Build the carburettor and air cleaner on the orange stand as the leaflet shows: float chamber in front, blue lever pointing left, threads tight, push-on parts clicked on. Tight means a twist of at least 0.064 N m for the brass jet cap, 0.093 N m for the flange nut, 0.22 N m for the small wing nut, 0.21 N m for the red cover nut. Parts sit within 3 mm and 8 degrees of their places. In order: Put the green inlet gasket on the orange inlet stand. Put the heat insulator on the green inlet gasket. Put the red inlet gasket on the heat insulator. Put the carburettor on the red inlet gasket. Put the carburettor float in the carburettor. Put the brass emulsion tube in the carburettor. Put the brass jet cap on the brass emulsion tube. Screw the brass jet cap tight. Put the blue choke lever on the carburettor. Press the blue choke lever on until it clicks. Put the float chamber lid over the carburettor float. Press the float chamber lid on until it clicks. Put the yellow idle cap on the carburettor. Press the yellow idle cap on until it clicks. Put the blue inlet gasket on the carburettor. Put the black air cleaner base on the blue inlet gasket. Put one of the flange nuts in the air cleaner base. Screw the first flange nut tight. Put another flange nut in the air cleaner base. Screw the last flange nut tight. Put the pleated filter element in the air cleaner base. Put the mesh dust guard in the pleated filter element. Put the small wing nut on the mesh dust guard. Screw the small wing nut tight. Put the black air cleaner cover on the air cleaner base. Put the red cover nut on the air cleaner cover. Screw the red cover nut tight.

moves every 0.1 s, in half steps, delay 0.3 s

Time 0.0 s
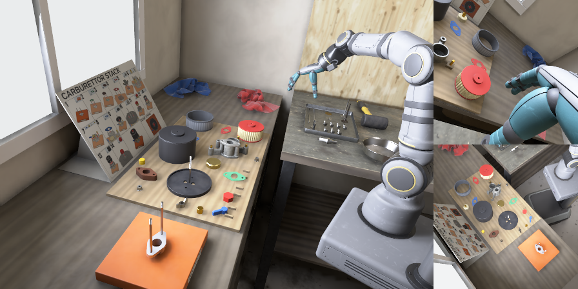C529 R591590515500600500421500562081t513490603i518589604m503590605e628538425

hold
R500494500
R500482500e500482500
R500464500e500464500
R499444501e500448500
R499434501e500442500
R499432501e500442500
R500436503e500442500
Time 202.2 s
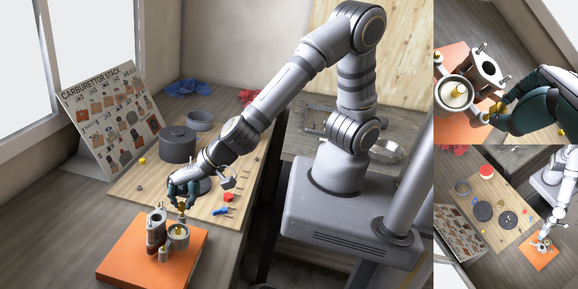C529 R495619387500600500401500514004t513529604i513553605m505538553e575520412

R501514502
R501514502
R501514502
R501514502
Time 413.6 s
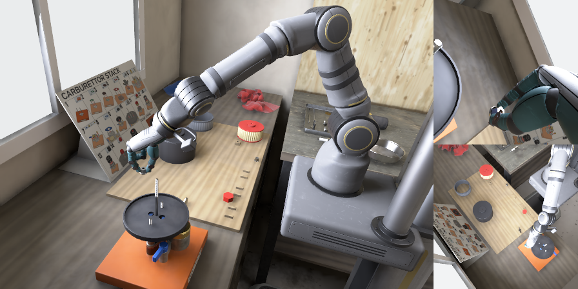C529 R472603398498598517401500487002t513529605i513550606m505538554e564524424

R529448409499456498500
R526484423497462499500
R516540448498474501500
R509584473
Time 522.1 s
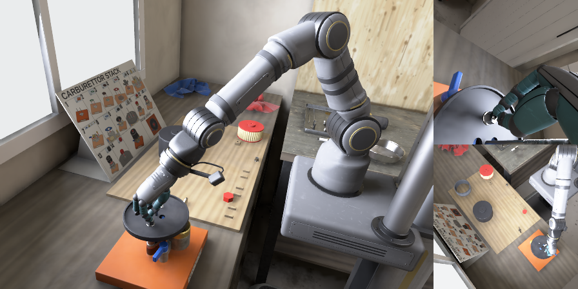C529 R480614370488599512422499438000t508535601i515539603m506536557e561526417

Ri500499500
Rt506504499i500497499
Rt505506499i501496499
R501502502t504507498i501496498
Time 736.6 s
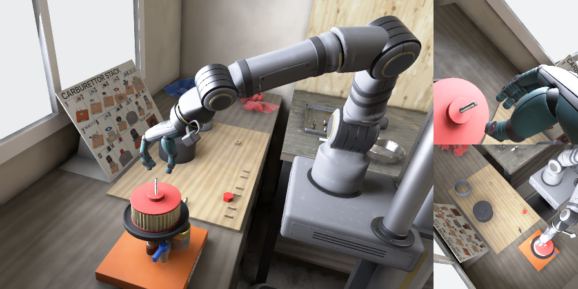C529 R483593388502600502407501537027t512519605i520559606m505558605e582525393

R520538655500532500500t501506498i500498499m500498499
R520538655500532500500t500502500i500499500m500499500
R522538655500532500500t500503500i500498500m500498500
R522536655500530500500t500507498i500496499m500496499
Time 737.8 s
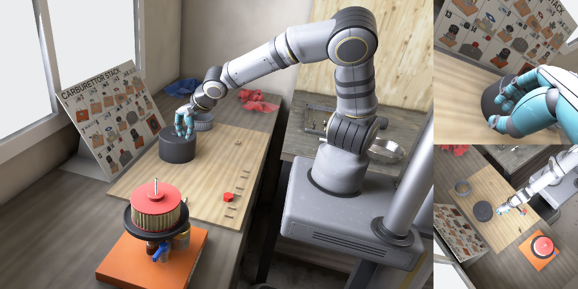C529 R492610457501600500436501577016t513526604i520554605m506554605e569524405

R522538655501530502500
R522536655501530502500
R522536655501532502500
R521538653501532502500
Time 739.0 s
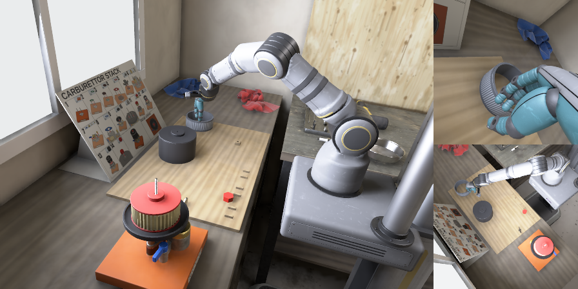C529 R501628527501600499481501598018t513525605i520555605m505555606e544546441

hold
hold
R500500500
hold
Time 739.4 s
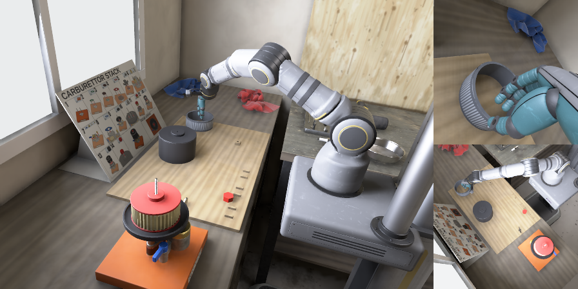C529 R503630537500600499488501599018t513525605i520555605m505555606e543552449

hold
hold
R499500498
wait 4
R502514499
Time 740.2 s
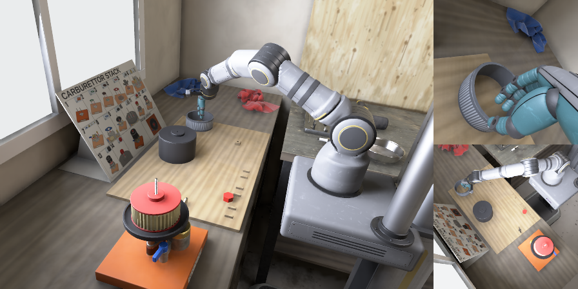C529 R503631537500600499488501599018t513525605i520555605m505555606e543552449

R502530499502500499500
R502540499
R499538498
R499528498
R500520500
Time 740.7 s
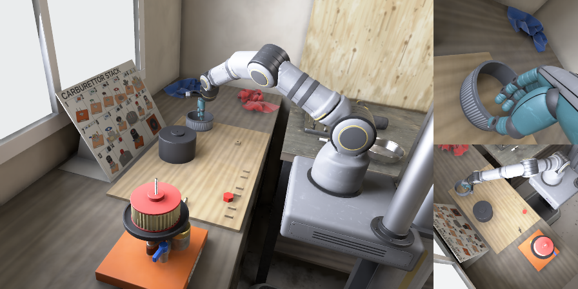C529 R503633537500600500488500599018t513525605i520555605m505555606e543553449

hold
hold
R500502500
Rt500504500i500498501m500497500
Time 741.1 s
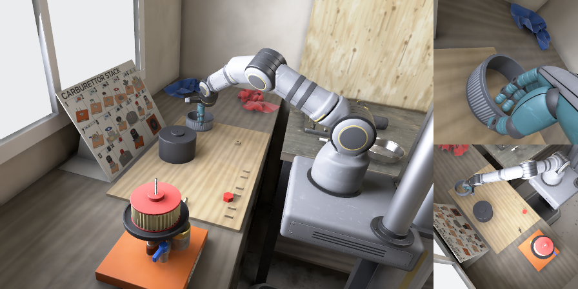C529 R503638537500600500488500599018t513525605i520555605m505555606e542556449

Rt500506500i500496501m500494500
Rt500506500i500495500
Rt500506500i500493500m500494500
Rt500506500i500493500m500494500
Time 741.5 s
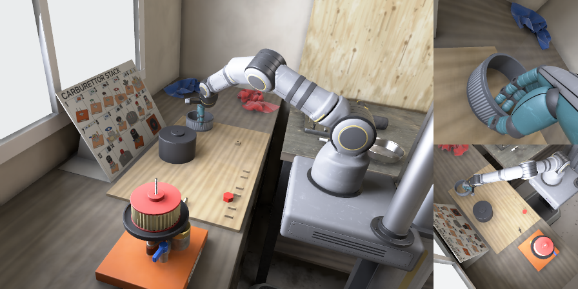C529 R503638537500600500488500599015t513526605i520554606m505553606e542556449

Rt500506500i500493500m500494500
Rt500503499i499497499m500498499
Rt501507497i499497498m499497498
Rt501512495i498495497m499496497
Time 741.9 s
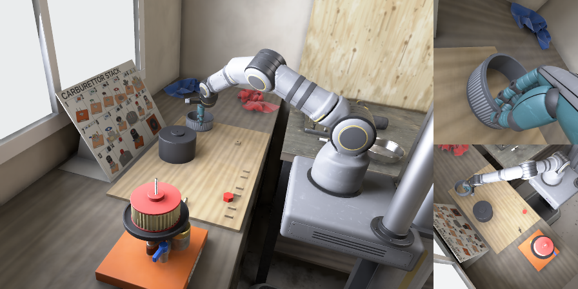C529 R503638537500600500488500599003t513532605i521547606m506547606e542556449

Ri499497497
Ri500498498
Rt501510496
Ri499496498
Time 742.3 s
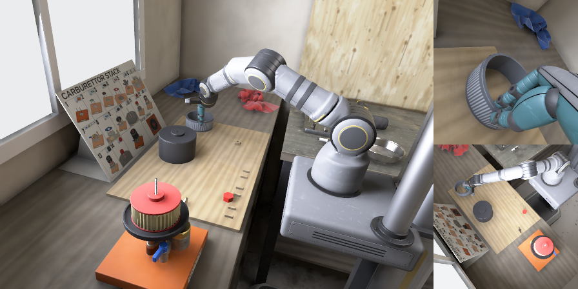C529 R503638537500600500488500599001t513532605i520545606m505546605e542556449

hold
Re506494509
Re515486516
Re523480525
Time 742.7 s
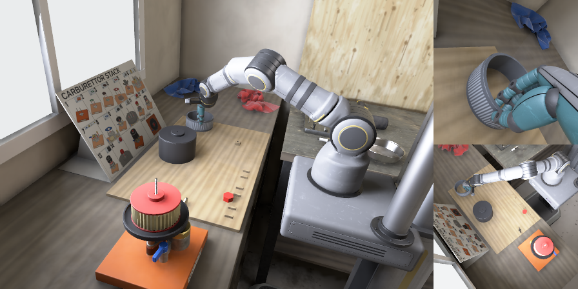C529 R503638537500600500488500599001t513533604i520546606m505546605e542556449

Re527478530
Re528480534
Re530480533
Re531484535
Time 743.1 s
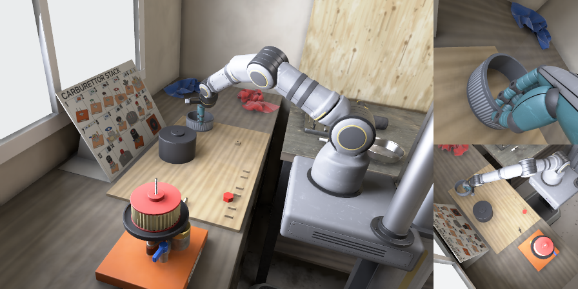C529 R503638537500600500488500599001t513533604i520546606m505546605e543555451

Re534486536
hold
Re521492522
hold
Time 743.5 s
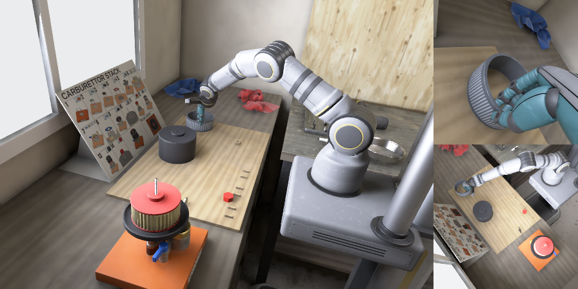C529 R503638537500600500488500599001t513533604i520546606m505546605e548552456

hold
hold
hold
hold
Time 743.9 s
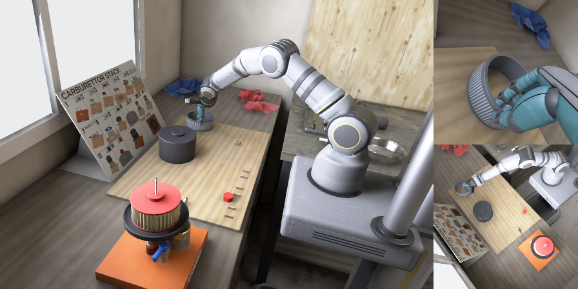C529 R503638537500600500488500599001t513533604i520546606m505546605e551550460

R500482500t501512496i499494498m500495498
R501464497t502518493i498491497m500492496
R500442489500496500500t502521491i498490496m499491495
R501426474500492500500i498489495m499490495
R498420445502486499500
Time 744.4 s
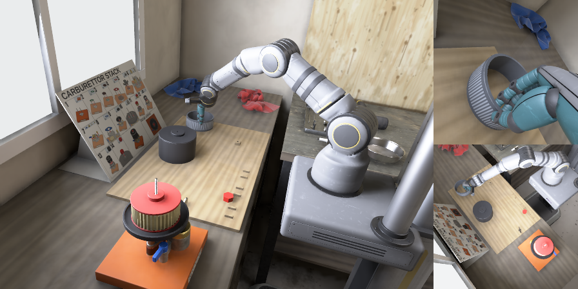C529 R503637537500600500488500599000t513533604i520547606m505546605e552550460

R496422418503484501500
R493432395503480501500
R493440384503480501500
R494450376502480499500
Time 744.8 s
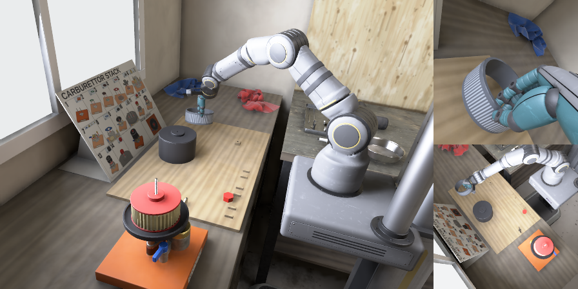C529 R503628534500600500485500599000t512534604i520546605m506546606e555543457

R494454374502480499500
R495458371502480499500
R495458371502480499500m499489494
R495460371503480501500
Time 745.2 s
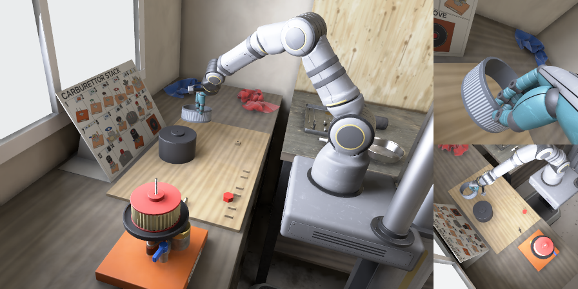C529 R501617515499600503473497596000t512534604i520546605m506547606e560531445

R495460371503480501500
R493460372501480502500
R493460372500480500500
R493460374500480500500
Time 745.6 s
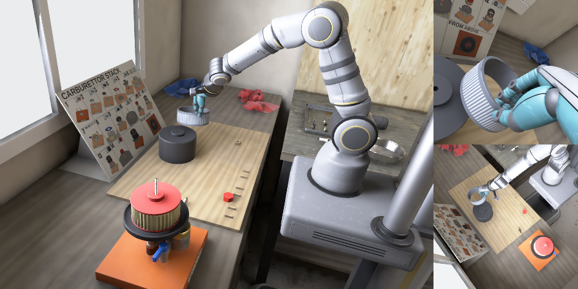C529 R501611495499600504463496593000t513534604i520546605m508546605e567523434

R493460374502478499500t503520492m497488494
R495458373503480501500
R495458373503478501500
R493458374503480501500
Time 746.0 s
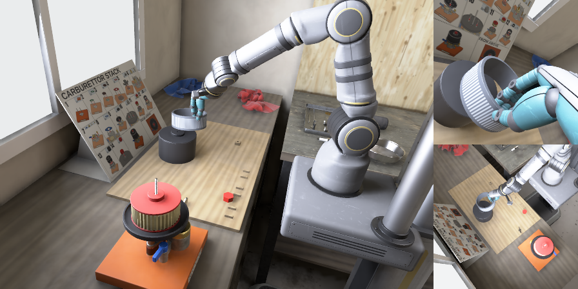C529 R499605475498600505453495588000t513534604i520546605m508546605e577518428

R493460374501480502500
R493460374501480502500t503520491i497490496m496487493
R493460372501480502500
R493458372503480501500
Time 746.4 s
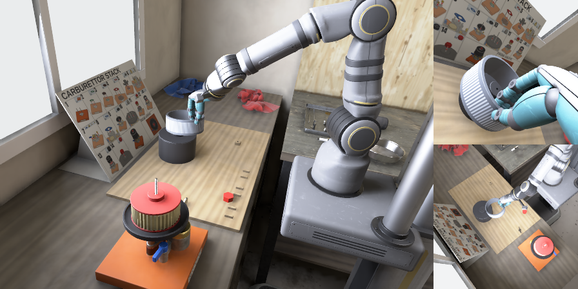C529 R498598455496600506443493582000t513534604i520546605m508546606e585516425

R493458372503480501500
R493458374503478501500
R493458374501478502500
R493460374501478502500
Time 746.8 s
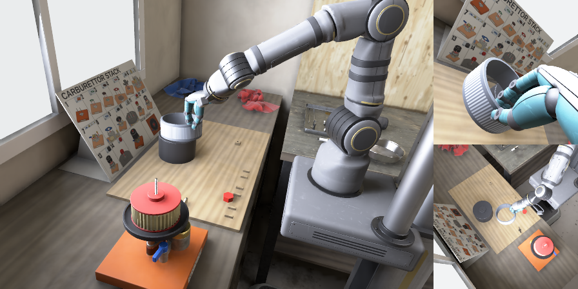C529 R497592435494600507435491575000t514535604i520547606m508546606e590516423

R493460374501480502500
R493460374501480502500
R493460374501480502500
R495460373501480502500
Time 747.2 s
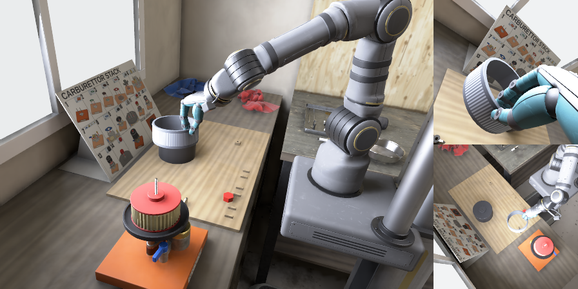C529 R496586415493599507427490567000t514535604i520547606m508546606e591516422

R493462374501480502500
R495468371501480502500m496487492
R493482374501480502500
R496514390501480502500
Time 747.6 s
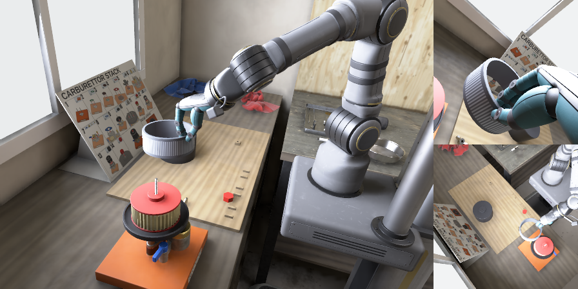C529 R495580398491599507421489560000t514535604i520547606m508546606e588516419

R495550416501482502500
R497574449
R499582475
R499572492
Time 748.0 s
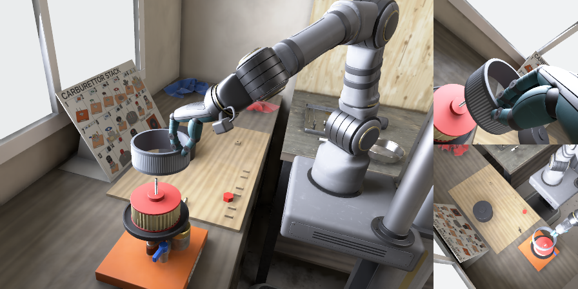C529 R494578376489599507415487550000t514534604i520547606m508545605e581518414

R500558500
R501536502
hold
hold
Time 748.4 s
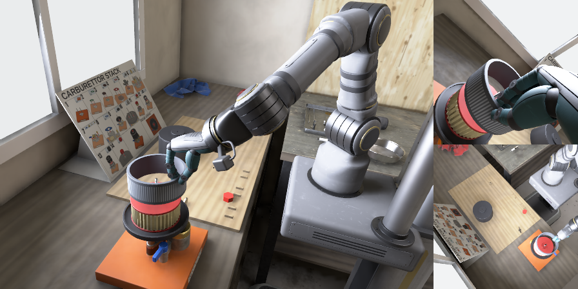C529 R494590371489599507413487547000t514534604i520547606m508545605e577520410

hold
hold
hold
hold
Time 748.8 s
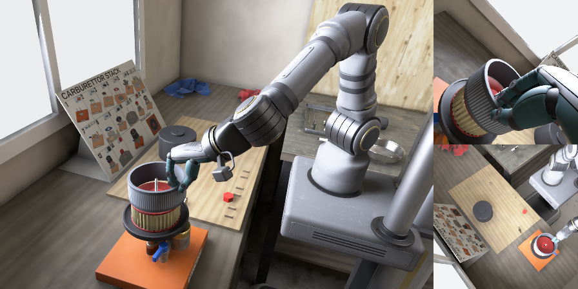C529 R494593371489599507413487547000t514534604i519547606m508545605e575520409

R500498504i499490496m496487492
hold
R498498505
Ri498492497
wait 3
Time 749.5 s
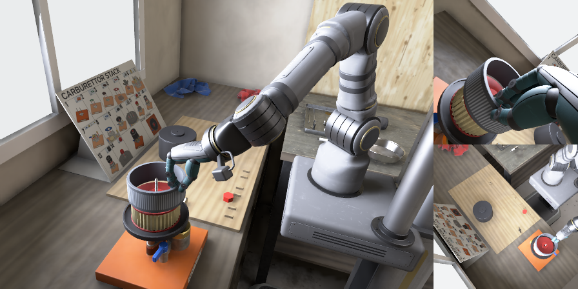C529 R494593371489599507413487547000t514534604i521547606m508545605e576520409

R501500502503500503500
R499502498509500505500
R499506496511500506500
R499508496
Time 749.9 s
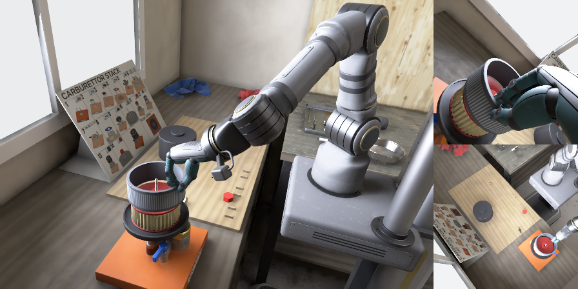C529 R494593371489599507413487547000t514534604i521547606m508545605e575520409

R498512501
R501514502
R499514503501500502500
R501514502
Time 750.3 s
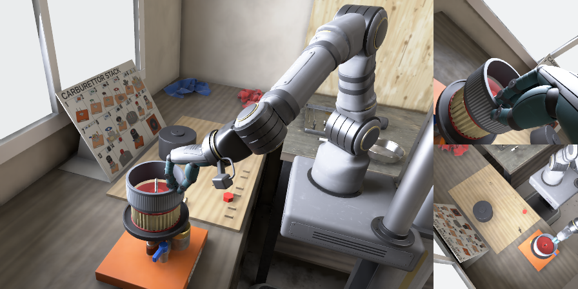C529 R494594371486598511413483546000t514534604i521547606m508545605e574521408

R499510503
hold
hold
hold
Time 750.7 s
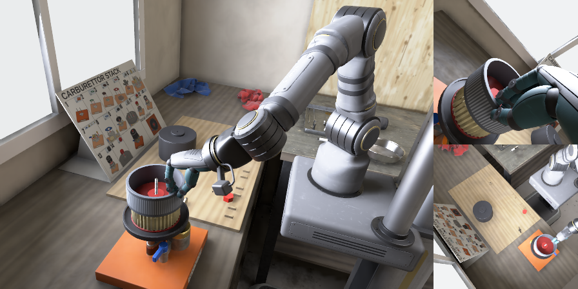C529 R494597371485598512413481546000t514534604i521547606m508545605e574522407

hold
R501508502
R501516502
R501524502
R499526503
R500526504
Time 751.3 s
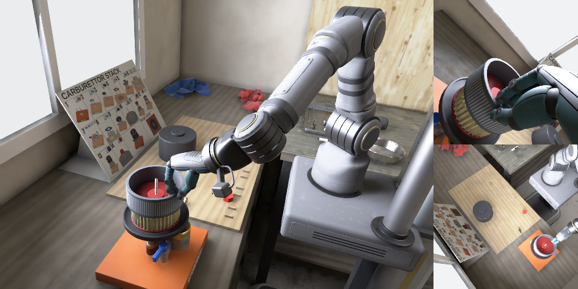C529 R494597371485598512413481546000t514534604i521547606m508545605e573522407

R500526504
R501522504
R501516502
hold
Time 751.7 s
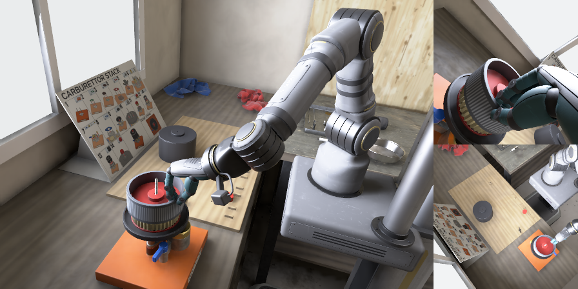C529 R494601371485598512413481546000t514534604i521547606m508545605e572523406

hold
hold
Rt501515494i498494498m497489494
Rt500505498i499498499m499497498
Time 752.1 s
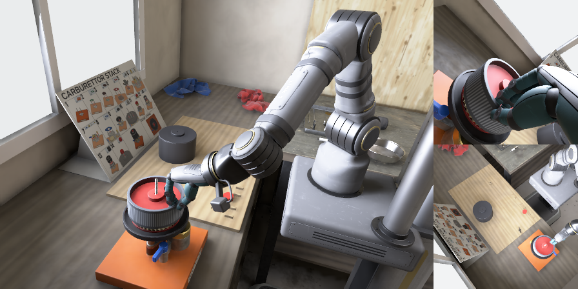C529 R494604371485598512413481546000t514534604i521547606m508545605e571523405

Rt500499500i500501500m500501500
Rt500499500i500501500m500501500
Rt500499500i500502500m500502500
Rt500498500i500503500m500502500
Rt500495500i500506500m500506500
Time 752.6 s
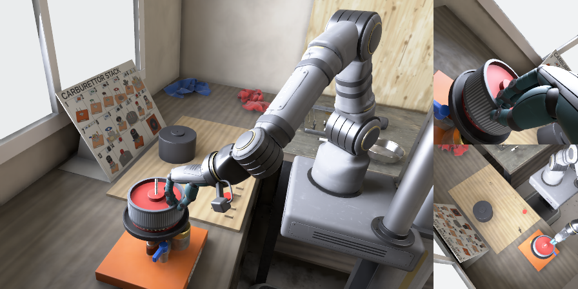C529 R494604371485598512413481546002t515533605i521548606m508546605e571523405

Rt499495500
R499500503i499504500m498503500
Rt499499500i499500500
R499498503t499500500m498499500
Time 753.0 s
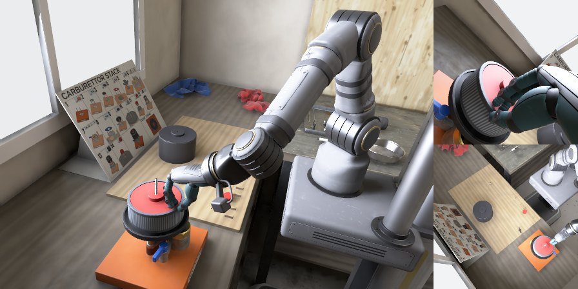C529 R494604371485598512413481546007t514530605i521551606m508549605e571523405

R499492503i500498500
R499486503
R499470503
R501454502
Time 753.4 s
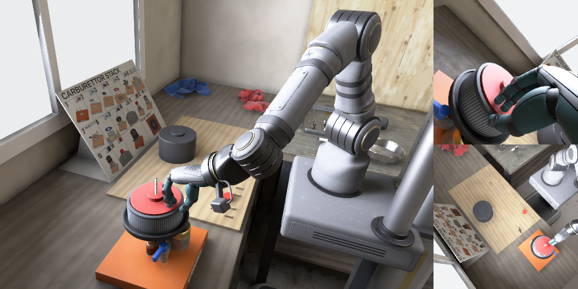C529 R494604371485598512413481546013t513527605i520554606m506552605e571523405

R501442502
R501436504
R500446504
R499458503
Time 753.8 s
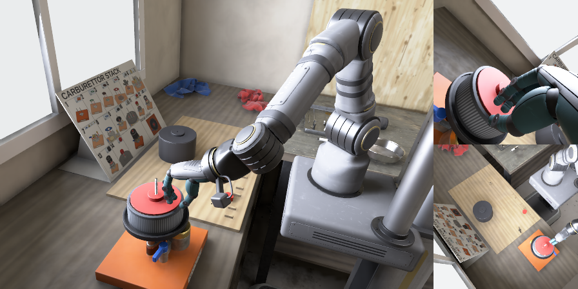C529 R494601371485598512413481546012t513527605i520552606m506552605e572523406

R499476503
hold
hold
hold
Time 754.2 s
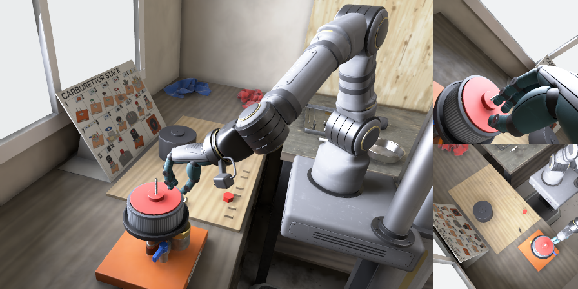C529 R494592371485598512413481546012t513527605i520552606m506552605e575521408

R499498503
hold
R500496504t500498500i500502500m500502500
R499480509499500498500t500492500i500507500m500508500
R499466520497502497500
R499478548496506495500
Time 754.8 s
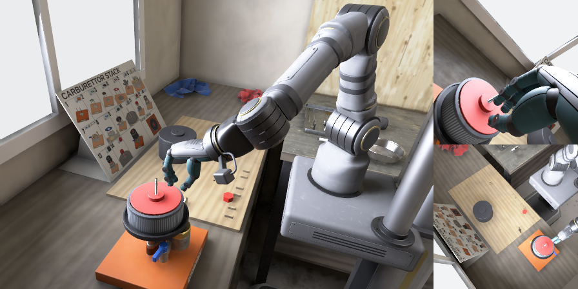C529 R494591371485598512413481546012t513527605i520552606m506552605e575521408

R498506578495508493500
R497546602495510493500
R496578611493510492500
R497600613493510492500
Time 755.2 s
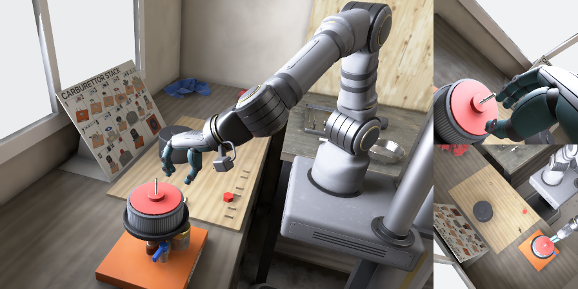C529 R494588374487599511414483548027t513520605i520559606m506559605e577520410

R498612610493512492500
R497616608493512492500
R498618606493512492500
R498620606491510493500
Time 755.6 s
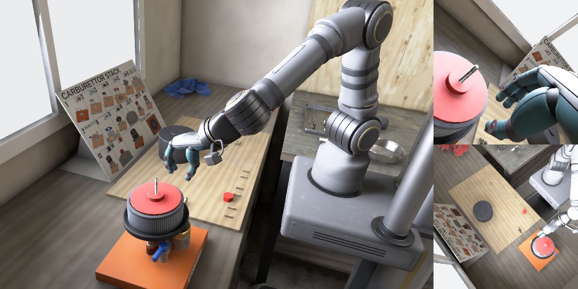C529 R493599390491599508416488552027t513519605i520559606m506560605e579519414

R500620603491510493500
R500614594493510492500
R500604582493510494500
R501586562494508496500
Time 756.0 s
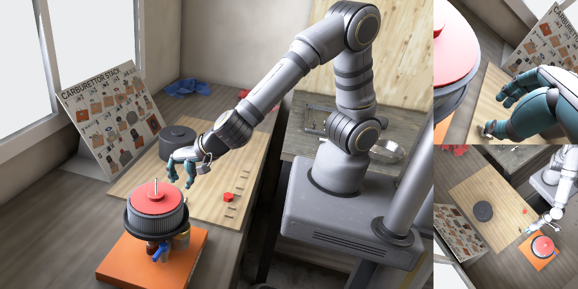C529 R493618406495600504419494558027t513519605i520559606m506560605e573520415

R500566543495506498500
R499540526
R500520515499502498500
hold
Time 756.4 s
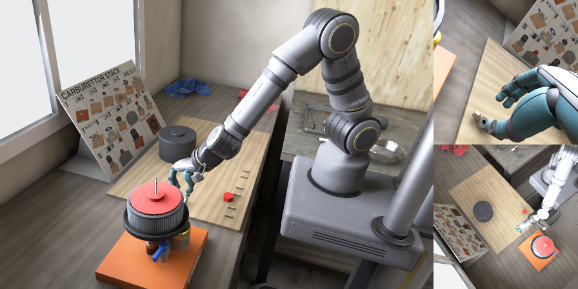C529 R493634418499600501422499562027t513519605i520559606m506560605e564525415

hold
hold
hold
R501514502
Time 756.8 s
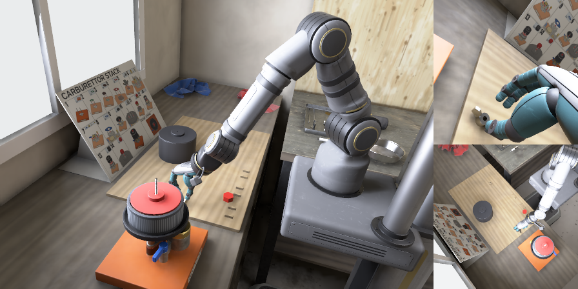C529 R493637421500600500422500563027t513519605i520559606m506560605e560527414

R501530502500502500500
R501538502
R499534503
R501530502
R501524502
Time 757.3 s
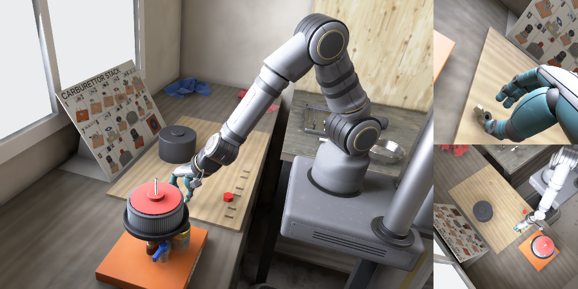C529 R493640421500600500423500563027t513519605i520559606m506560605e559528414

R501520502
R498514501
hold
hold
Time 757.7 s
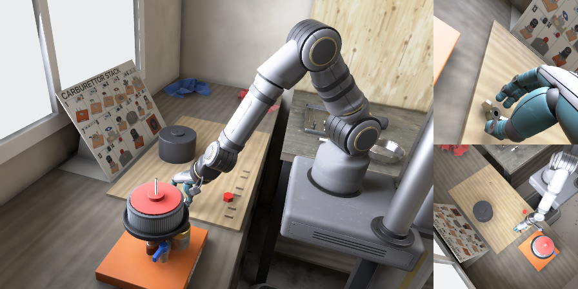C529 R493645421500600500423500564027t513519605i520559606m506560605e556531412

R501500502
R501500502t500504500i500496500m500497500
Rt500507500i500493500m500495500
Rm500495500
Rt500505500i500493500m500495500
